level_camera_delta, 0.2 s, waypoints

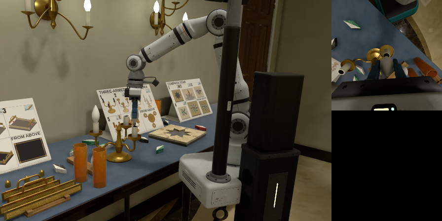R -121 321 1250, 0 100 -1, 7 -1 -100, 33. Base. Camera 1333, 1 23 97, 100 -4 0

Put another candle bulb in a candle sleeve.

R501504499500500500496 B500500500
